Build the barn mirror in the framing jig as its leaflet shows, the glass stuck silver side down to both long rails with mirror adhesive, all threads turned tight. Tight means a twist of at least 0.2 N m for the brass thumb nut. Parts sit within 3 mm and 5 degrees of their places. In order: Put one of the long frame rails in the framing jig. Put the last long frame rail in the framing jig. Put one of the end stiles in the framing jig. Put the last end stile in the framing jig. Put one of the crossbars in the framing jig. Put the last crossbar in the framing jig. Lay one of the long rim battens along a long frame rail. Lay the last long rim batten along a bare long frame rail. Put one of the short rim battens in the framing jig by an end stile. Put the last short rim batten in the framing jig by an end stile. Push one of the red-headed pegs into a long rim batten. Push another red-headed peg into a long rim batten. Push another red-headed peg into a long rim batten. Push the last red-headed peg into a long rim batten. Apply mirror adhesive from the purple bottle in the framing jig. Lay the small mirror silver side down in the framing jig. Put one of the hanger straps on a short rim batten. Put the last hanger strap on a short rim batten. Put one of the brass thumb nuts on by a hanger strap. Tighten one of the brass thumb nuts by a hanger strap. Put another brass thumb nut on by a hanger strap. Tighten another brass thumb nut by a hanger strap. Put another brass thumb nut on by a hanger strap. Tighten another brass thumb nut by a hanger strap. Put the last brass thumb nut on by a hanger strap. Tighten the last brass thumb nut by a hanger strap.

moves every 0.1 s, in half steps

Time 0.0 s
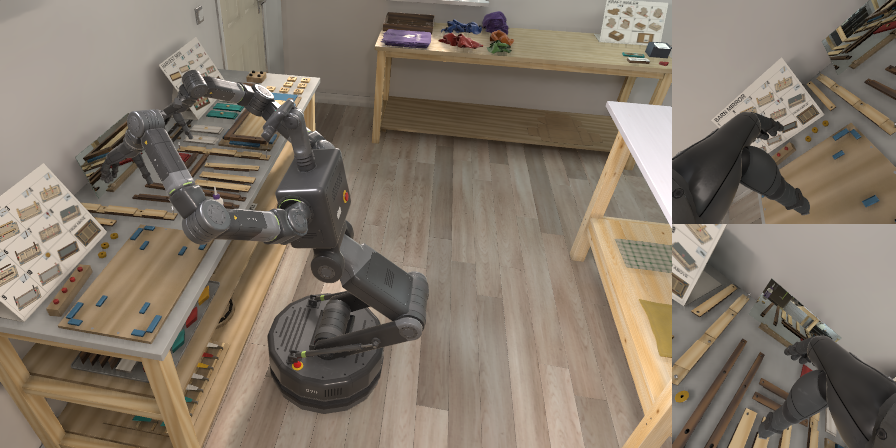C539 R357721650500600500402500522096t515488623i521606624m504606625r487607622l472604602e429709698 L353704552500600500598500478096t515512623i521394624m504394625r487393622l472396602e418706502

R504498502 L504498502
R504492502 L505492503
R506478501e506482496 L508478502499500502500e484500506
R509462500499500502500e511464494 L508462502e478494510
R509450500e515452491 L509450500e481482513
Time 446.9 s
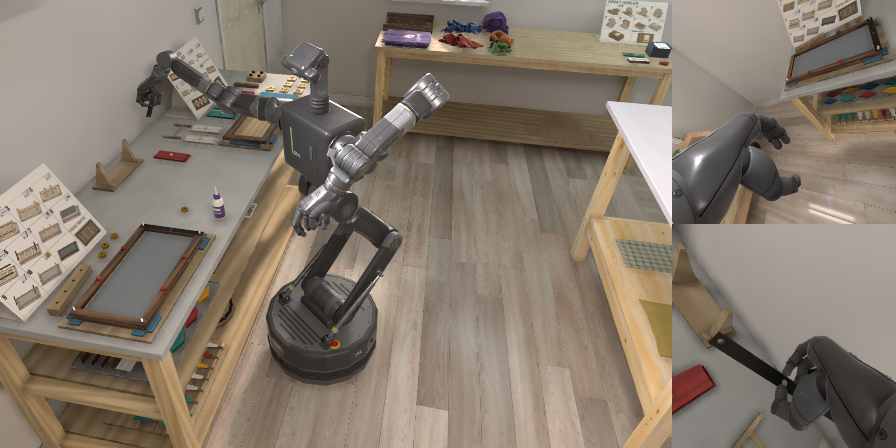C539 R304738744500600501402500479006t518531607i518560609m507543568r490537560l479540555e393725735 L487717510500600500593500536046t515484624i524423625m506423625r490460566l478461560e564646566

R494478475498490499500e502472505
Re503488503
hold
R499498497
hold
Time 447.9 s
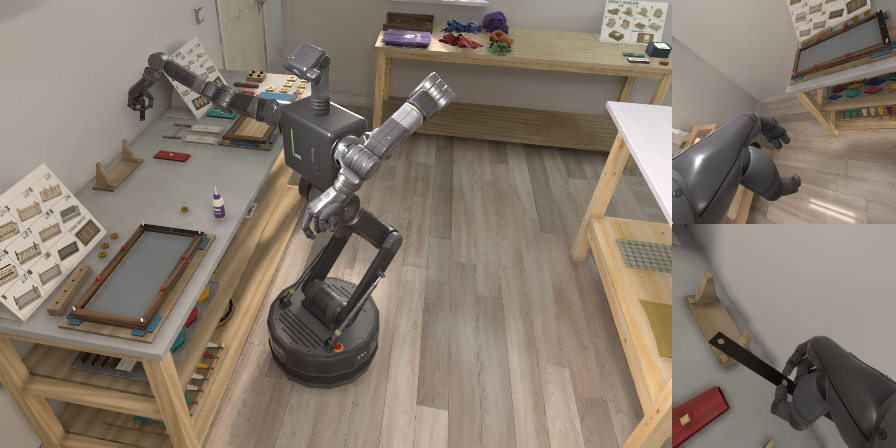C539 R300737725500600499405500470006t518531607i518560609m507543568r490537560l479540555e390722723 L496716504500600500591500541046t515484624i524423625m506423625r490460566l478461560e571646562

B517555557
B518559560
B517559561
B516553556
B514546549
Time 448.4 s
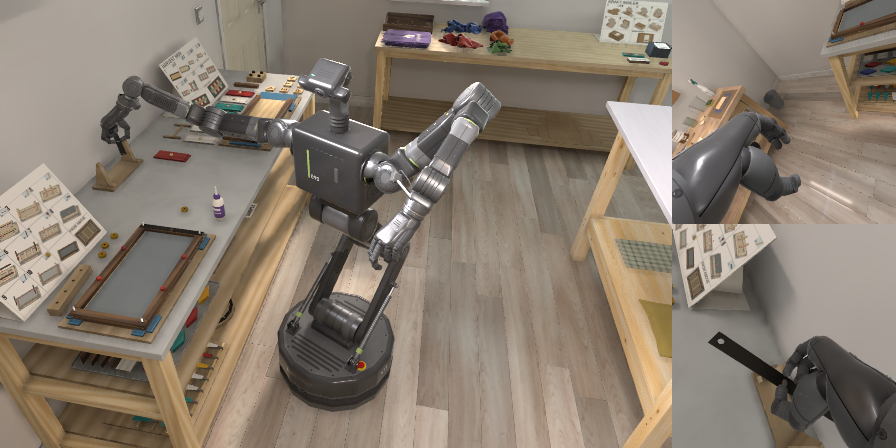C539 R300735652500600500413500450006t518531607i518560609m507543568r490537560l479540555e388722672 L538717478499600501580500560046t515484624i524423625m506423625r490460566l478461560e598646554

B511535537
B507522522
B504510510
B506509511
B514517523
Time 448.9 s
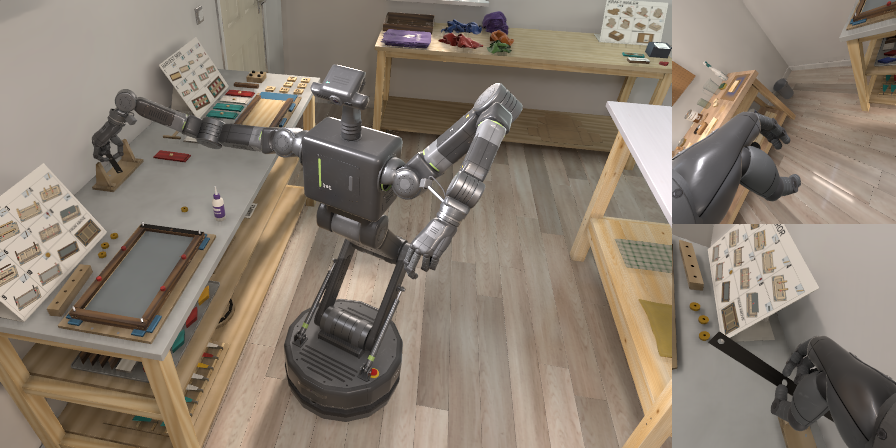C539 R303736626500600500418500443006t518531607i518560609m507543568r490537560l479540555e390721651 L556717473500600500575500566046t515484624i524423625m506423625r490460566l478461560e609646552

B524529539
B531539551
B535547558
B537550562
B536548560
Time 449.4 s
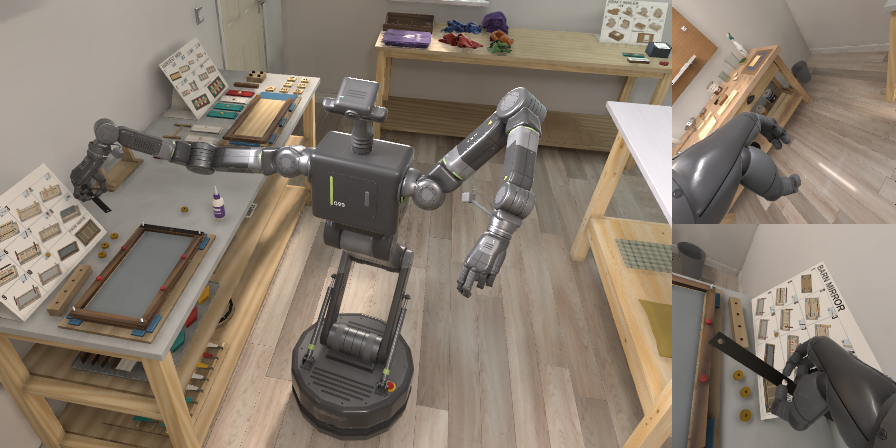C539 R310735569500600500428500430006t518531607i518560609m507543568r490537560l479540555e392722604 L584718458500600501563500578046t515484624i524423625m506423625r490460566l478461560e626647545

B532543555
B526536546
B519526534
B511514519
hold
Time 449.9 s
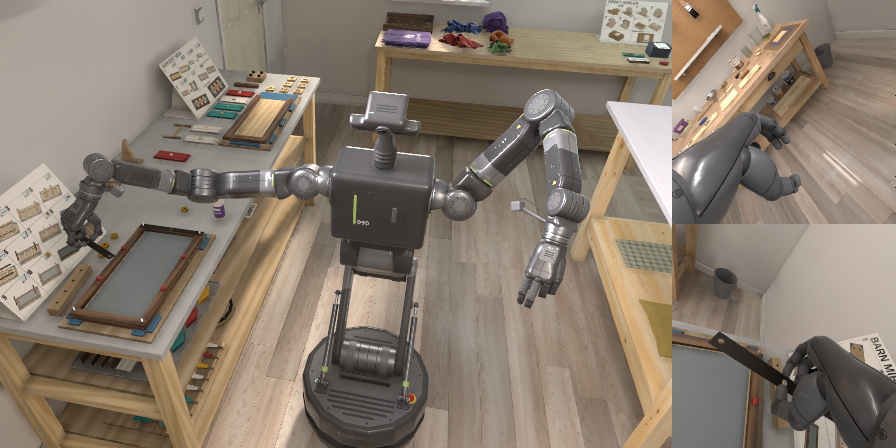C539 R328735512500600501441500419006t518531607i518560609m507543568r490537560l479540555e400722566 L617718450499600501549500587046t515484624i524423625m506423625r490460566l478461560e640646544

hold
hold
hold
hold
hold
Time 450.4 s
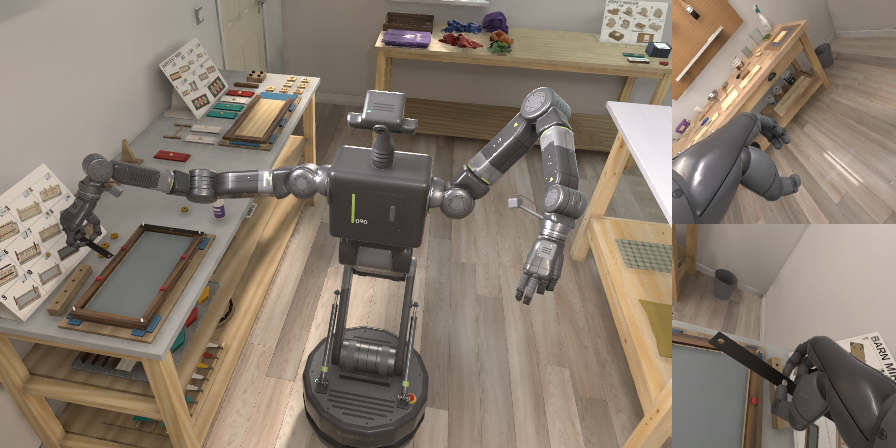C539 R327736514500600500441500419006t518531607i518560609m507543568r490537560l479540555e400722566 L615716452500600500549500587046t515484624i524423625m506423625r490460566l478461560e640646544

hold
hold
hold
R508508482500494500500 L501500498
R519518463501488503500
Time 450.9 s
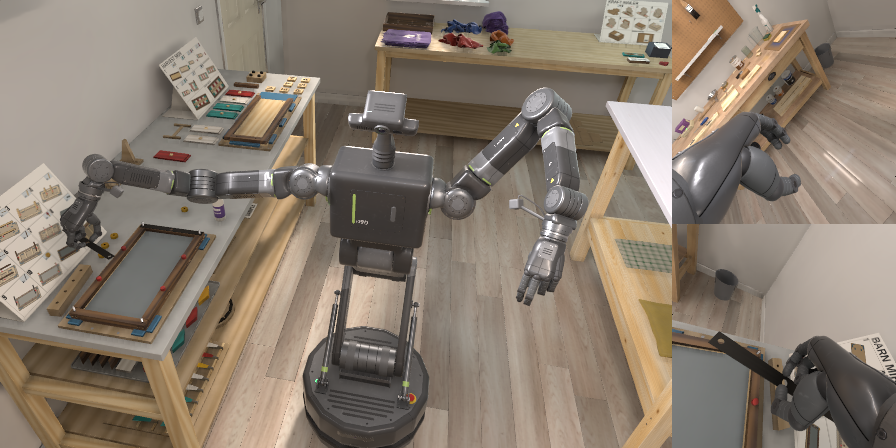C539 R327736512500600500442500418006t518531607i518560609m507543568r490537560l479540555e400722566 L615717452500600500549500587046t515484624i524423625m506423625r490460566l478461560e640646544

R529530441501480503500
R536538426501474503500
R539544421501470503500
R539546419499470502500
R536548422499472502500
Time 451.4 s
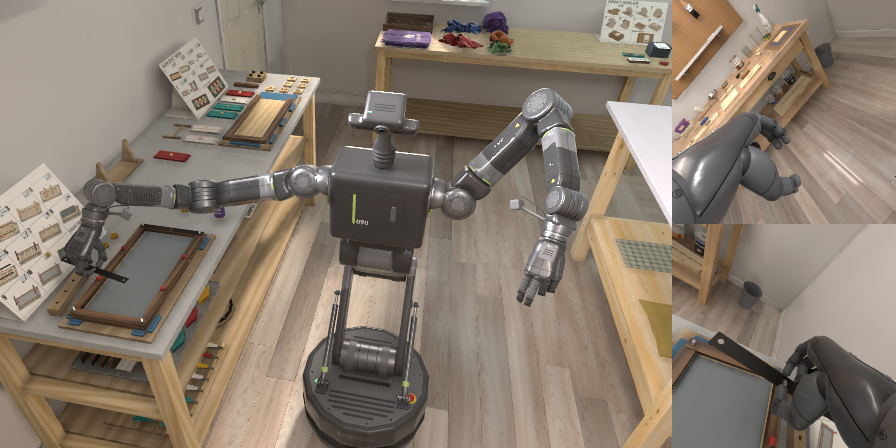C539 R336747494498600501463500407006t518531607i518560609m507543568r490537560l479540555e401728560 L616717451500600500549500587046t515484624i524423625m506423625r490460566l478461560e640646544

R533552427499474502500
R529558441499478502500
R522562457499484502500
R513558477
R504540491500498500500
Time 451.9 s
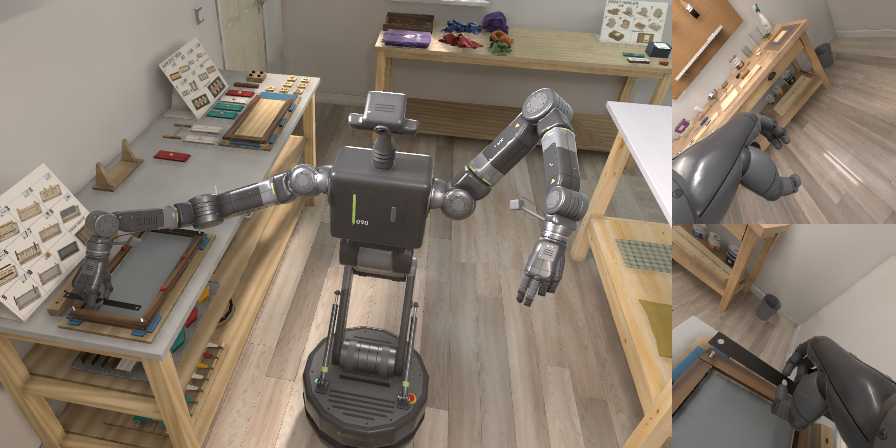C539 R342763481497600500479499402006t518531607i518560609m507543568r490537560l479540555e403736552 L616717451500600500549500587046t515484624i524423625m506423625r490460566l478461560e640646544

R503518497
hold
hold
hold
R501498498
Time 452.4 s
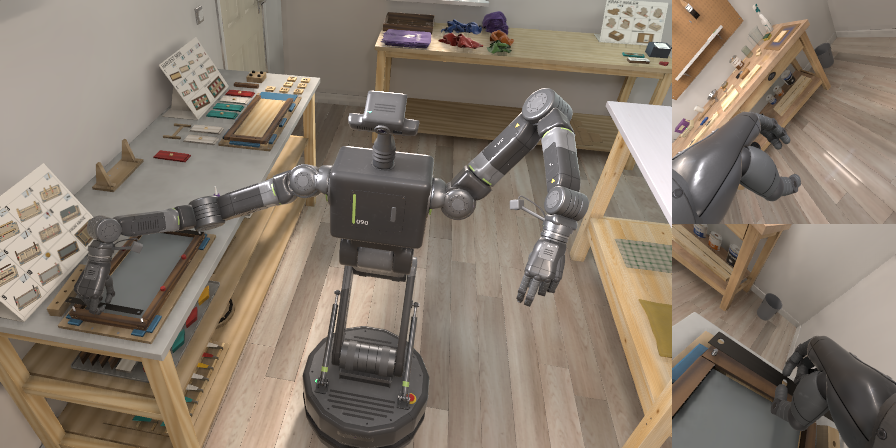C539 R343765481497600500479499402006t518531607i518560609m507543568r490537560l479540555e403737552 L616717451500600500549500587046t515484624i524423625m506423625r490460566l478461560e640646544

R501502498
R501506498502498501500
R501510498
R503510497
R503510497
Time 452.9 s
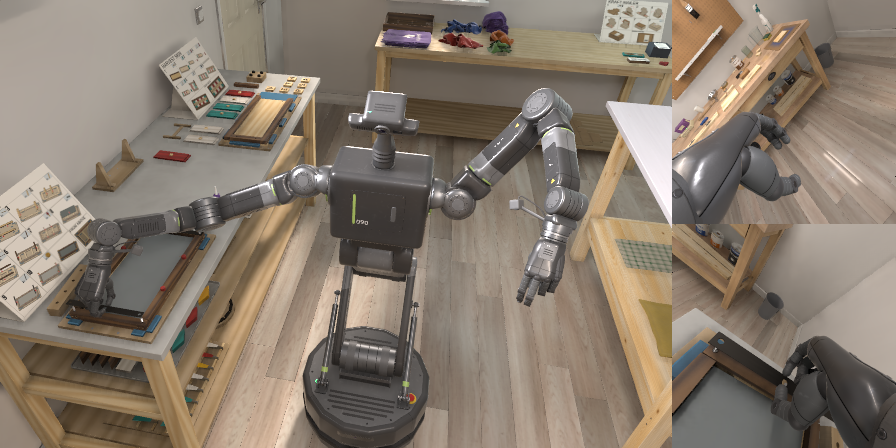C539 R342768481497600501480500402006t518531607i518560609m507543568r490537560l479540555e404738552 L615717451500600500549500587046t515484624i524423625m506423625r490460566l478461560e640646544

R503508499
R501508498502500501500
R501508498
R503508499
R503508499
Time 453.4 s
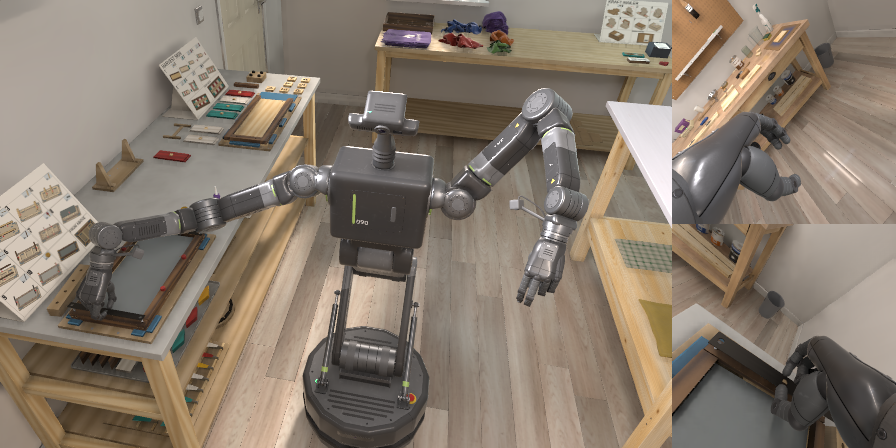C539 R342771481496600501480501402006t518531607i518560609m507543568r490537560l479540555e404739552 L616717451500600500549500587046t515484624i524423625m506423625r490460566l478461560e640646544

R503506499
R501504498
R501504498
R502504496
R503506499
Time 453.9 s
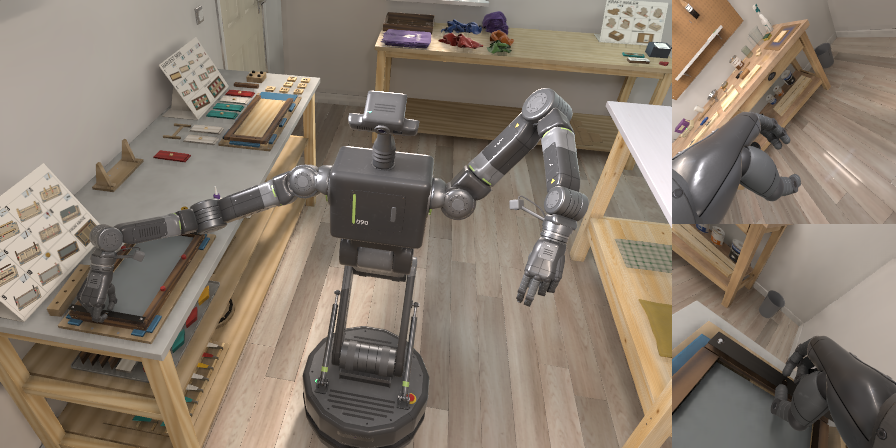C539 R342773481496600501480501402006t518531607i518560609m507543568r490537560l479540555e404740552 L616717452500600500549500587046t515484624i524423625m506423625r490460566l478461560e640646544

R503506499
R503506499
R502506496
R502506496
R503504499
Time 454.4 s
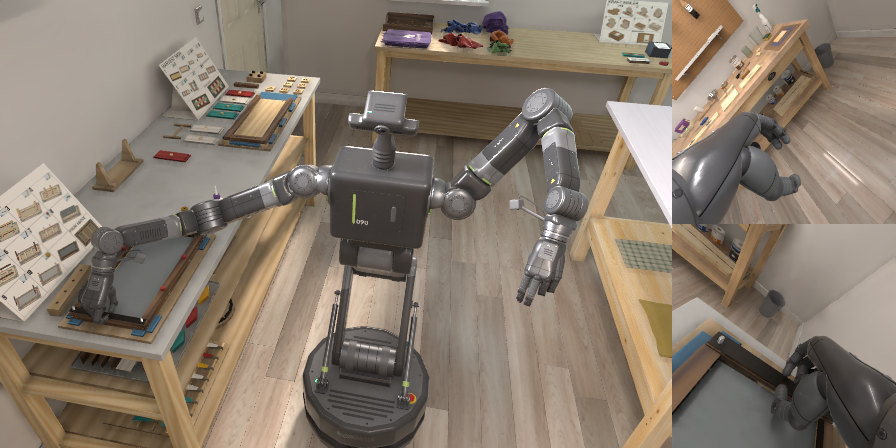C539 R342775481496600501480501402006t518531607i518560609m507543568r490537560l479540555e405740552 L616717452500600500549500587046t515484624i524423625m506423625r490460566l478461560e640646544

R503504499
R501504498
R501504498
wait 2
Rt500502498i501496498r500499501
Rt500501499i500499499r500499500
Rt500499500i500501500r500501500
Rt500498500r500501499
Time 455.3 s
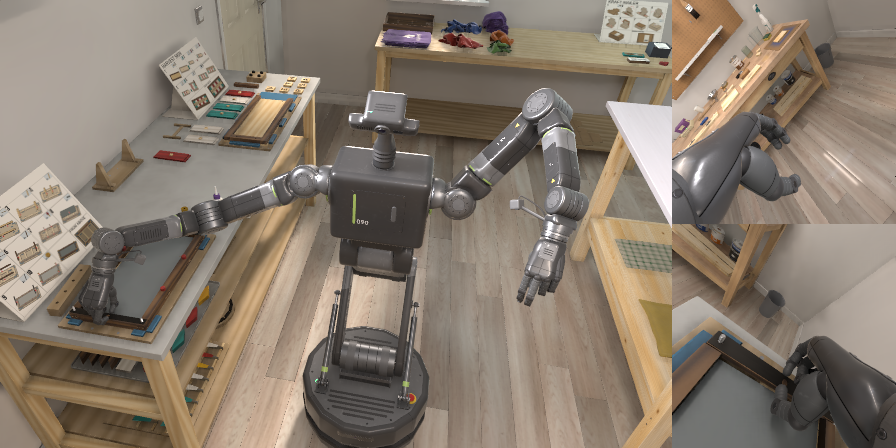C539 R342776481496600501480500402006t518531607i518560608m507543568r490537561l479540555e405741552 L616717452500600500549500587046t515484624i524423625m506423625r490460566l478461560e640646544

Rt500497500i500502500
Rt500497500i500503500
Rt499494501i498509501m500500501r500500501l500500501
Rt499494500i498512501m500500503l500500502
Rt499497499i499508500m500500505r500502504
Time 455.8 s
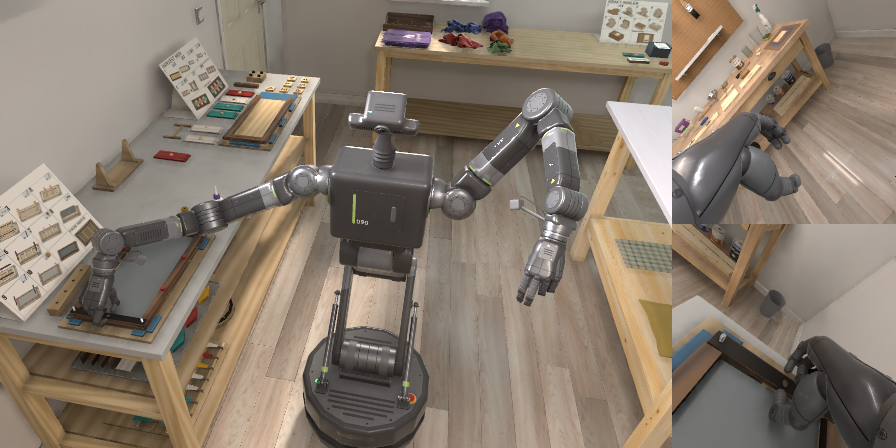C539 R342776481496600501480501402017t517524607i517569608m507543569r491537561l479540556e405741552 L616717452500600500549500587046t515484624i524423625m506423625r490460566l478461560e640646544

Ri500502499l500500502
Rt500501500i500499500m500500503
hold
Rr500501502l500499502
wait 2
R503484499
